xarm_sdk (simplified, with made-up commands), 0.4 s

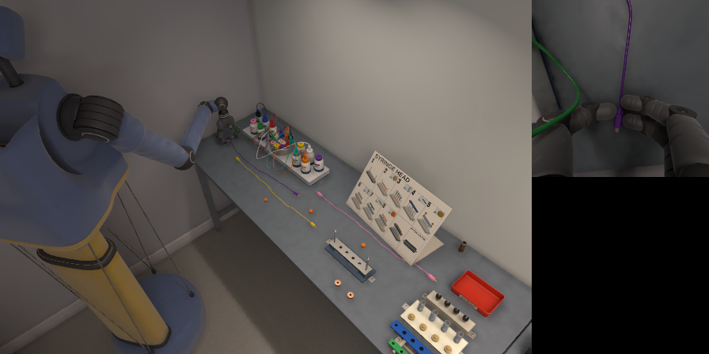R 863 -313 4, 0 0 -100, -63 78 0, 7, tips 0 -17 159, 15 10 160, -15 15 160. Base. Camera -764 -1083 1402, 67 24 -70, 23 -97 -10
arm.set_servo_cartesian([863.3, -312.8, 3.5, -179.8, -0.2, -140.8])
arm.set_gripper_position(38)
arm.move_thumb(0.0, -17.1, 158.8)
arm.move_index(15.2, 9.8, 160.4)
arm.move_middle(-15.2, 14.5, 160.0)
base.move(0.0, 0.0, 0.0)

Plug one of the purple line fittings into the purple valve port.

arm.set_servo_cartesian([863.5, -313.0, 3.5, -179.8, -0.2, -140.8])
arm.set_gripper_position(3)
arm.move_thumb(0.0, -12.8, 156.7)
arm.move_index(15.2, 5.0, 158.1)
arm.move_middle(-15.2, 12.7, 158.6)
